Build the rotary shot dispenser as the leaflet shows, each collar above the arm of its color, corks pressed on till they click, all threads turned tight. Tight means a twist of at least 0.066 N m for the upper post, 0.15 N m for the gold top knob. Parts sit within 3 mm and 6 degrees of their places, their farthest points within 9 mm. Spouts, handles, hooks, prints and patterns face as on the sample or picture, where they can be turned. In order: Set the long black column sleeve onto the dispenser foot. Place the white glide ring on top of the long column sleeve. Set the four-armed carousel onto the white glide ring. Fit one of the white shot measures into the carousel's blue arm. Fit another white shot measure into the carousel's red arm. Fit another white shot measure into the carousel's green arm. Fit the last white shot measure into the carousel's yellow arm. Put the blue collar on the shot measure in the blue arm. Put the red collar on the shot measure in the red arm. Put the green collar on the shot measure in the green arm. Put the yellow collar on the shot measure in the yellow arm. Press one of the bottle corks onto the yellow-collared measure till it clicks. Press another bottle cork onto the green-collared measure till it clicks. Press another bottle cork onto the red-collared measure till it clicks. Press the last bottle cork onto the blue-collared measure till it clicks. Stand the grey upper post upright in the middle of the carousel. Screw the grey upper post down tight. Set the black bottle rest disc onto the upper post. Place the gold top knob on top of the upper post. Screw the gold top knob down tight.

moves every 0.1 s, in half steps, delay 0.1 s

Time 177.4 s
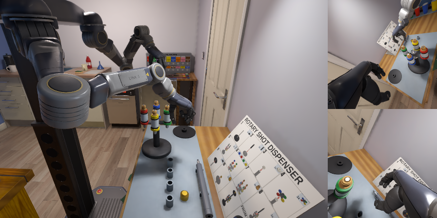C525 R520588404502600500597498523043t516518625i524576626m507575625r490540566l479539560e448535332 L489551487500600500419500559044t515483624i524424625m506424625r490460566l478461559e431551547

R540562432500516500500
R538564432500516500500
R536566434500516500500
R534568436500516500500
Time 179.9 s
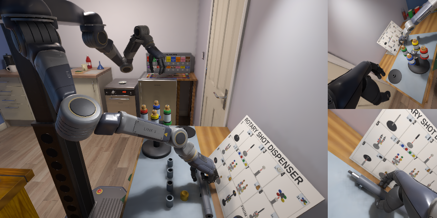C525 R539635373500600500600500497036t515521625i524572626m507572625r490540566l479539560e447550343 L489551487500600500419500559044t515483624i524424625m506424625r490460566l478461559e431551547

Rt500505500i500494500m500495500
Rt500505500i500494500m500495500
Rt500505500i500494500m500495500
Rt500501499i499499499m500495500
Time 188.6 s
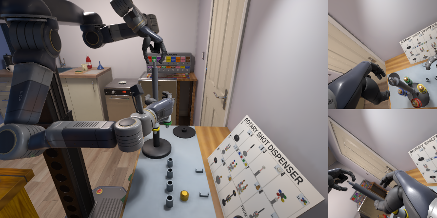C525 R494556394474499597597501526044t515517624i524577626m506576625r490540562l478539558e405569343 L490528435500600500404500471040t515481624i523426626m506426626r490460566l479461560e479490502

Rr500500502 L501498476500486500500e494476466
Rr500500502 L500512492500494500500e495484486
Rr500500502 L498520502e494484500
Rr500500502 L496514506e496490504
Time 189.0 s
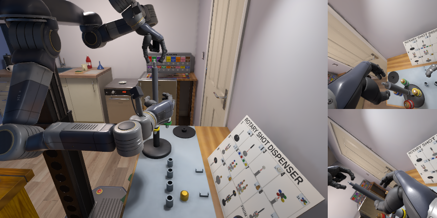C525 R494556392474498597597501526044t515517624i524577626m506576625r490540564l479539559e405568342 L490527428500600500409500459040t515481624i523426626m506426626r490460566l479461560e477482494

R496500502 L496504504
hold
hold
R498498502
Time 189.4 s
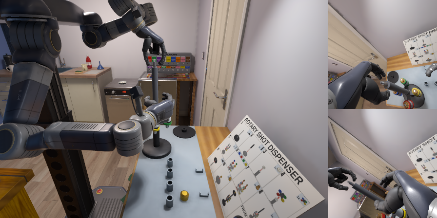C525 R494556392474498597597501526044t515517624i524577626m506576625r490540566l479539559e405568342 L490529428500600500409500459040t515481624i523426626m506426626r490460566l479461560e477481494

hold
R498498506 L496500504
R498498506 L496500506
hold
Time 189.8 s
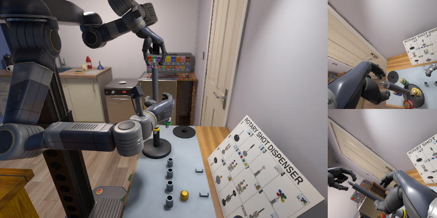C525 R494556392474498597597501526044t515517624i524577626m506576625r490540566l479539559e405568342 L490529428500600500409500460040t515481624i523426626m506426626r490460566l479461560e477481494

R498498504
hold
hold
L496502502500490500500
L496506502500478500500e497490480
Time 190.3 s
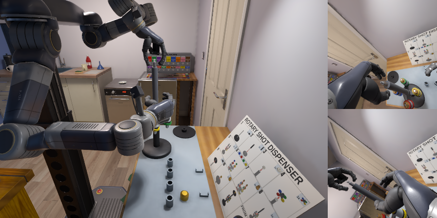C525 R494556392474498597597501526044t515517624i524577626m506576625r490540566l479539559e405568342 L490530428500600500409500460040t515481624i523426626m506426626r490460566l479461560e477481494

L498510502500470498500e493480474
L498512500500468498500e494488470
L498524500500476500500
L498532502500486500500
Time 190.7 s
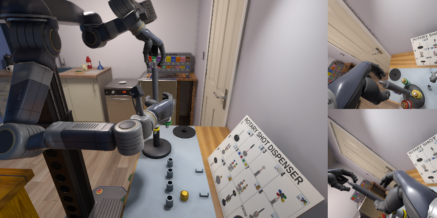C525 R494556392474498597597501526044t515517624i524577626m506576625r490540566l479539559e405568342 L490532428500600500419501442040t515481624i523426626m506426626r490460566l479461560e476478489

L498522504
hold
L496500504
hold
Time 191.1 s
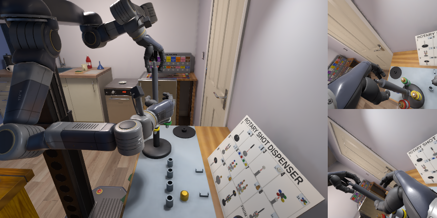C525 R494556393474498597597501526044t515517624i524577626m506576625r490540566l479539559e405568342 L491536428500600500422500437040t515481624i523426626m506426626r490460566l479461560e477481488

hold
hold
Lt500491500i500510500m500509500
Lt500487500i500513500m500512500
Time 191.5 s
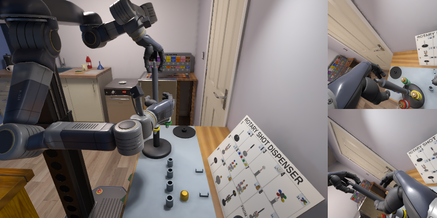C525 R494556392474498597597501526044t515517624i524577626m506576625r490540566l479539559e405568342 L490536428500600501422501437040t515481624i523426626m506426626r490460566l479461560e477481488

L498498504498502500500t500487500i500513500m500513500
Lt500496500m500506500
L496500502500502500500t500499499i500502499m500501499
L496500502500508500500t500493498i499503498m500502498r500500499l500500499
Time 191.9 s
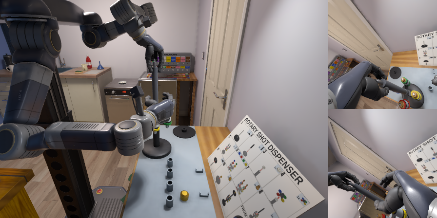C525 R494556393474498597597501526044t515517624i524577626m506576625r490540566l479539559e405568342 L491536428500600500422500438021t515472625i524437626m506436626r490460566l479461560e477481488

L496500502500530500500t501488497i499505498m500504498r500500497l500500497
L496498502500556500500t501488497i499506498m500505498l501500497e497492546
L498498502500578500500t501488497i499507498m500506498r500500497
L498498504500594500500r500500497l501499498e493506593
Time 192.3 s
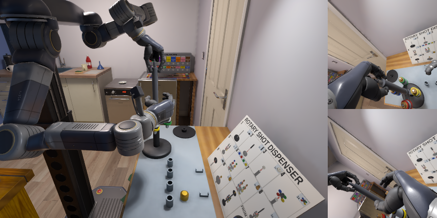C525 R494556392474498597597501526044t515517624i524577626m506576625r490540566l479539559e405568342 L490537428500600500407500464019t515470624i524437626m506436626r490460563l479461557e477480494

L498498504498600500500l500500498
L498498502498600500500r500500497l500500498e486538605
L498498502500600500500r500500497l500500498
L498498502500598500500e483558583
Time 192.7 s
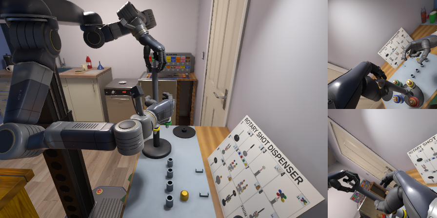C525 R494556393474499597597501526044t515517624i524577626m506576625r490540566l479539559e405568342 L490537428500600501407499537019t516471624i524438625m506437625r490460560l479460555e474485514

L498498502498594500500r500499497l500499498
L498498502498592500500
L498498502498592500500
L500498502498592500500r499499499l500499499e510564493
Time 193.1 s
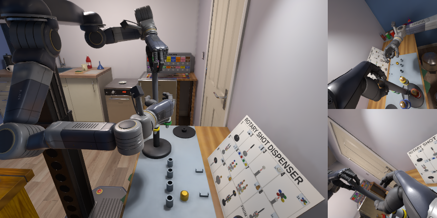C525 R494556393474499597597501526044t515517624i524577626m506576625r490540566l479539559e405568342 L490537428500600501454499589019t516471624i524438625m506437625r490459557l479459552e472498528

L500498500500596500500
L498498500500600498500
L498500500500602500500t499488497r500499499l500499499e526524436
L498500500500602500500
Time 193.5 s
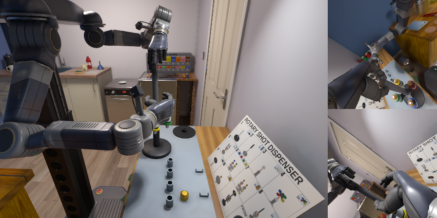C525 R494556393474499597597501526044t515517624i524577626m506576625r490540566l479539559e405568343 L490537429500600500525500597019t516471625i524438625m506437625r490458557l478459552e475511523

L498498500500602500500
L498500500502602500500e524484400
L498498500502580500500
L496498500502540500500
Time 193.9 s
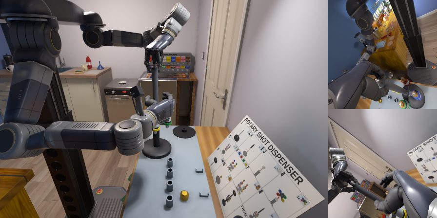C525 R494556393474499597597501526044t515517624i524577626m506576625r490540566l479539559e405568343 L490537428499600499584501554019t516471625i524437625m506437625r490458556l478458551e480511505

hold
hold
Lt499491498i499505499m500504499r500499500
L498498500502496498500t500497499i500502499m500501499r500499500
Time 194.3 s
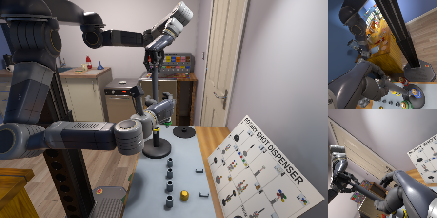C525 R494555393474499597597501526044t515517624i524577626m506576625r490540566l479539559e405568342 L490537429499600500589501545019t516471625i524438626m506437625r490458556l478458551e481510500

L498498500500488498500t500501500i500499500m500499500r500501500
L498498500500472500500t500502500i500498500m500498500r500501500e496500528
L498500502500440500500t500503500i500497500m500497500
L496500504500410500500t500504500i500496500m500495500
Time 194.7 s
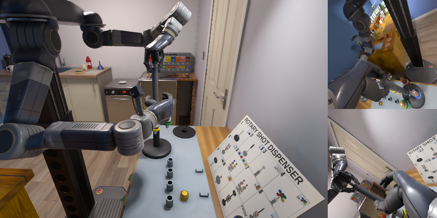C525 R494555392474498597597501526044t515517624i524577626m506576625r490540566l479539559e405568342 L491537428500600500580500560023t516473625i524435626m506435626r490458556l478458551e481510503

L496498504500396500500t499506500i500493500m500494500r500500503l500502503e473508592
L496498504500394500500t499504500r500501503l500501503
L496498502500396500500t499502500r500501507l500501504e472472570
L496498500498400500500i500499500l500501502
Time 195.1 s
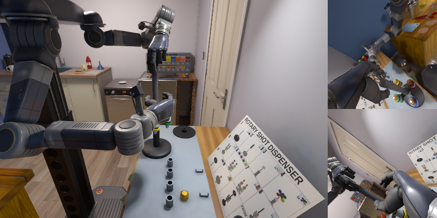C525 R494556393474499597597501526044t515517624i524577626m506576625r490540566l479539559e405568343 L491537429500600501516499599034t515478625i524429626m506429626r490459559l478459553e476511521

L496498500498406500500l501502504e480442533
L496498500498410500500r500500502l501501504
L498500500500410500500r500500502l501501504
L498500500500410502500r500500502e516472463
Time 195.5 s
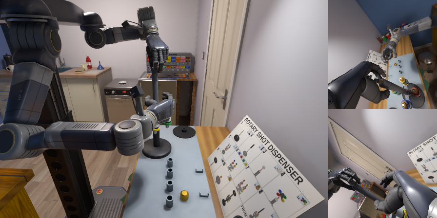C525 R494556393474499597597501526044t515517624i524577626m506576625r490540566l479539559e405568342 L490537429500600500448500585035t515478625i524428626m506429626r490459564l479461558e471499529

L496498500498408500500e529500440
R498500500 L498500500498402500500
L498500500500396500500e523450403
L498498500502392502500e516444391
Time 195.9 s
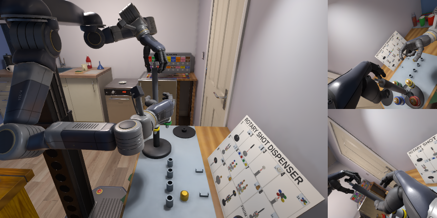C525 R494556393474499597597501526044t515517624i524577626m506576625r490540566l479539559e405568342 L490537429500600499405500531035t515478625i524428626m506429626r490459565l479461559e475493518

L496498500502392500500
L496500500500392500500e500464394
L496500502500398502500e491460408
L496496504502436500500
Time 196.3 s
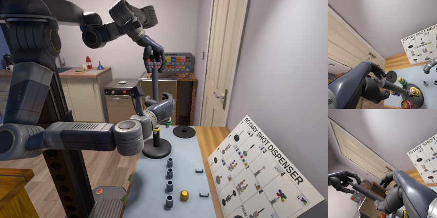C525 R494556392474498597597501526044t515517624i524577626m506576625r490540566l479539559e405568342 L491537428501600499412500452035t515478625i524428626m506429626r490459565l479461559e478483495

L496498504502478500500
hold
hold
Lt500495500i500506500m500505500
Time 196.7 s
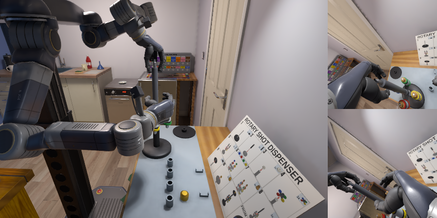C525 R494556392474499597597501526044t515517624i524577626m506576625r490540566l479539559e405568342 L490537428500600500423501437035t515478625i524428626m506429626r490459565l479461559e477481488

Lt500491500i500509500m500508500
L498500500500502500500t500494499i499504499m500503499
Lt500497500i499504500m500503500
L496500504498504500500i500502500
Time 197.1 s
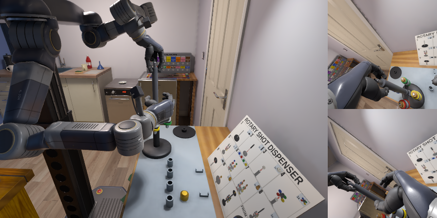C525 R494556392474498597597501526044t515517624i524577626m506576625r490540566l479539559e405568342 L490537428500600501422501437022t515472624i524435625m506434625r490459565l479461559e477481488

L496498504498508500500t500496499i500504499m500504499
L498498504500530500500t501491497i500505498m500505498r500500498l500499498e495490524
L498498502500556500500t501488496i499506498m500506497r500500497l501500497
L496498502500578500500t501489497i499505499m500505498
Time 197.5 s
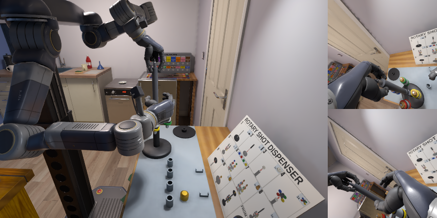C525 R494556392474498597597501526044t515517624i524577626m506576625r490540566l479539559e405568342 L491537428500600500413500451020t515471624i524437625m506436625r490459565l479461559e477480490

L496498504500592500500r500500497l501500497
L496498504500600500500r500500497e498542602
L498498502498602500500l500500498
L498498502498600500500r500500497l500500498
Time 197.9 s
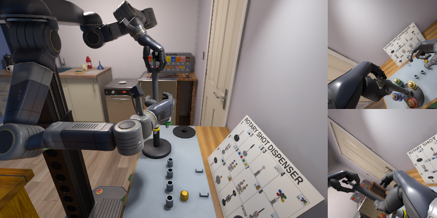C525 R494555392474499597597501526044t515517624i524577626m506576625r490540566l479539559e405568342 L490537428500600501402500519019t515470624i524437625m506436625r490459561l479461555e476484509

L498498502500596500500
L498498502500594500500r500499497l500499498e484562563
L498498502498594500500
L500498502498592500500
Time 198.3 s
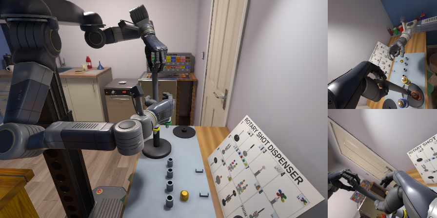C525 R494556392474499597597501526044t515517624i524577626m506576625r490540566l479539559e405568342 L490537428500600501440499580019t516470624i524437625m506436625r490459558l479460553e473497526

L500498502498592500500r499499498l500499499
L500498500500596500500e515546473
L500498500500598502500
L498498500500602502500
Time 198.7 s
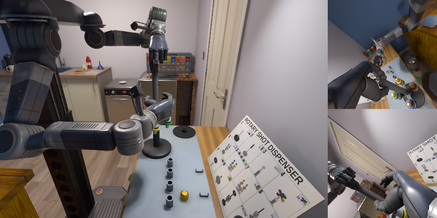C525 R494556393474499597597501526044t515517624i524577626m506576625r490540566l479539559e405568342 L490537429501600500506500600019t516470624i524437625m506436625r490458556l478459552e473510526

L498500500500604500500e530500420
L498500500502602500500t498490497r500499500l500499499e527478414
L496498500502602500500
L496498498502580500500e515480419
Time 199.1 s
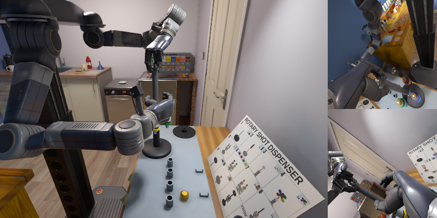C525 R494556393474499597597501526044t515517624i524577626m506576625r490540566l479539559e405568342 L491537429500600500574500568019t516470624i524437625m506436625r490458556l478458551e479511510

L496498498502540502500
hold
hold
L496498500500500500500
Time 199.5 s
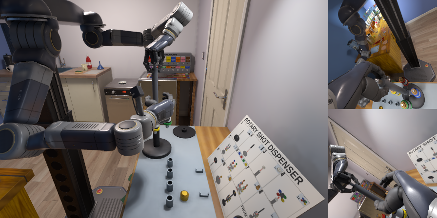C525 R494556393474499597597501526044t515517624i524577626m506576625r490540566l479539559e405568342 L490537429500600500589501545019t515470624i524437625m506436625r490457556l478458551e481509500

Lt500495499i500503499m500502499
Lt501500500i500499500m500501500
L496498500502492500500t500501500i500498500m500498500
L498498500502482500500t500502500i500497500m500497500
L498498502500456500500t499503500i500496500m500495500
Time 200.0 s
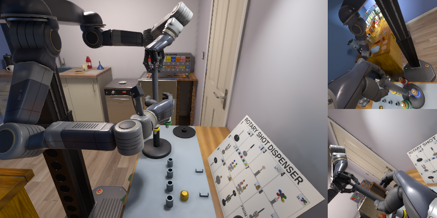C525 R494556392474498597597501526044t515517624i524577626m506576625r490540566l479539559e405568342 L490537428500600500588500547022t516472624i524436625m506436625r490457556l478458551e481509501

L496500502500422498500t499505500i500494500m500495500r500501502l500501501e484508577
L496500504500400498500t499505500m500496500r500502504l501503503
L496498506500394500500t500503500r500501503l500501504
L496498504498396500500t500501500r500501506l501501503e470482576
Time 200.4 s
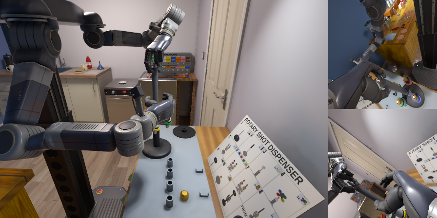C525 R494556392474498597597501526044t515517624i524577626m506576625r490540566l479539559e405568342 L491537428501600501553499585032t515476624i524430625m506430625r490458558l478459552e478511515

L496498502498400500500l501501506
L496498500498404500500r500501505
L496500498498408500500r500501503e483436521
L496500500500410502500r500500502
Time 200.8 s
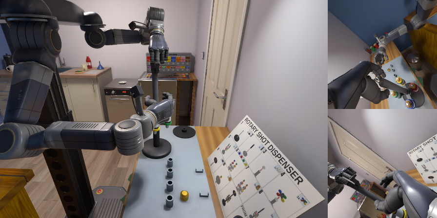C525 R494555393474499597597501526044t515517624i524577626m506576625r490540566l479539559e405568342 L490537429501600500480500598034t515478624i524429625m506429625r490459564l479461558e472504528

L496498500500410502500r500500501e505448478
L498498500498410500500e521488453
L498500500498406500500e530494430
L498500500500398500500
